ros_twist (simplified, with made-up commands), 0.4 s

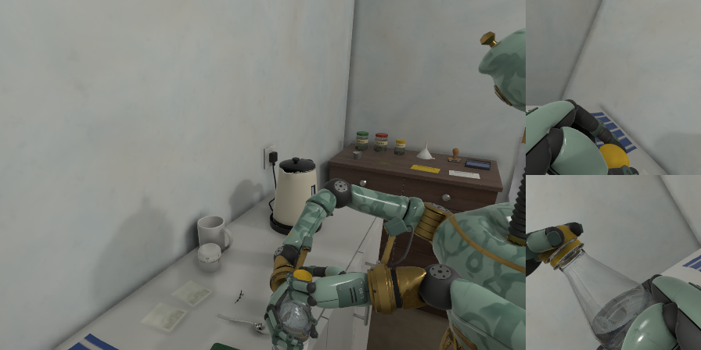R 472 13 135, -32 94 -13, 94 33 4, 20, tips 8 23 100, 14 58 103, 3 53 102. L 481 -18 227, 37 -88 -31, -92 -38 0, 10, tips 14 -21 103, 15 -45 103, 5 -42 55. Camera 634 384 552, -23 -91 -34, -97 25 -1

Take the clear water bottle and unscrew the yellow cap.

right_twist: {linear: {x: 0.001, y: -0.001, z: 0.000}, angular: {x: 0.00, y: 0.00, z: 0.00}}
right_gripper: {position: 0.005}
right_thumb: {thumb_x: 0.000, thumb_y: 0.000, thumb_z: 0.000}
right_index: {index_x: 0.000, index_y: 0.000, index_z: 0.000}
right_middle: {middle_x: 0.000, middle_y: 0.000, middle_z: 0.000}
left_twist: {linear: {x: 0.008, y: 0.002, z: 0.001}, angular: {x: 0.00, y: -0.01, z: 0.72}}
left_gripper: {position: 0.000}
left_thumb: {thumb_x: 0.001, thumb_y: -0.003, thumb_z: -0.003}
left_index: {index_x: 0.000, index_y: 0.000, index_z: 0.000}
left_middle: {middle_x: 0.000, middle_y: 0.000, middle_z: 0.000}
